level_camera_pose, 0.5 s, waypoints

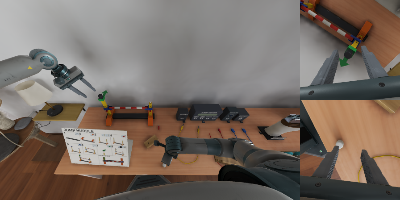R 114 763 160, 0 100 0, 49 0 87, 55. L -388 445 460, 21 95 21, -76 30 -58, 55. Base. Head -9 48. Camera 855, 0 75 67, 100 0 0
R529691290500600500549500587055 L403611365521595521424530442055 B500500500 E500500

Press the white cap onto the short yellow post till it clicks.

R525696282500600500549500587055 B500501500
